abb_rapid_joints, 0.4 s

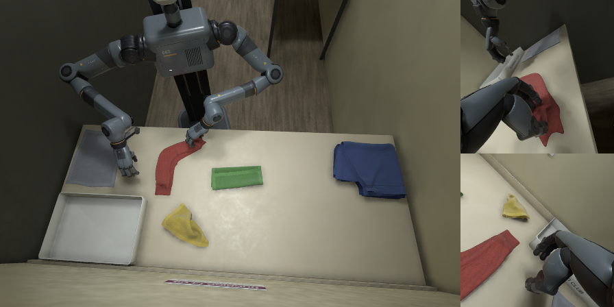R joints 2 82 -16 128 46 -59 55, 522 -340 128, 0 1 -100, 100 -8 0, 49, tips 16 14 123, 27 80 125, 6 80 125, -16 80 121. L joints 36 49 -66 128 48 -49 5, 401 -39 43, 2 -9 -100, -24 97 -9, 38, tips 17 -20 123, 26 -74 125, 6 -74 124, -15 -74 121. Torso joints 642. Base. Camera 1009 54 1196, -38 5 -92, 22 97 -4
T_ROB_R: MoveAbsJ [2.0,82.3,-16.4,127.7,45.5,-58.9,55.2], vmax, fine, tool0;
T_ROB_R: g_MoveTo 49.3;
T_ROB_R: Set_thumb [16.2,14.0,123.4];
T_ROB_R: Set_index [26.5,79.6,124.8];
T_ROB_R: Set_middle [5.6,80.1,124.6];
T_ROB_R: Set_ring [-15.5,80.0,121.2];
T_ROB_L: MoveAbsJ [36.3,49.0,-65.6,128.3,48.3,-49.0,5.3], vmax, fine, tool0;
T_ROB_L: g_MoveTo 37.7;
T_ROB_L: Set_thumb [17.1,-19.6,123.0];
T_ROB_L: Set_index [26.0,-73.6,124.6];
T_ROB_L: Set_middle [5.6,-74.2,124.4];
T_ROB_L: Set_ring [-15.0,-74.4,120.7];
Set_torso [642.1];
Set_base [0.0,0.0,0.0];

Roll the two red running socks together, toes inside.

T_ROB_R: g_MoveTo 49.7;
T_ROB_R: Set_thumb [16.3,14.4,123.4];
T_ROB_R: Set_index [26.4,79.3,124.8];
T_ROB_R: Set_middle [5.6,79.8,124.5];
T_ROB_R: Set_ring [-15.4,80.0,121.2];
T_ROB_L: MoveAbsJ [35.6,48.6,-66.2,127.4,47.5,-48.2,4.8], vmax, fine, tool0;
T_ROB_L: g_MoveTo 38.3;
T_ROB_L: Set_thumb [17.1,-19.2,123.0];
T_ROB_L: Set_index [25.9,-74.1,124.5];
T_ROB_L: Set_middle [5.6,-73.7,124.3];
T_ROB_L: Set_ring [-15.4,-74.8,120.7];
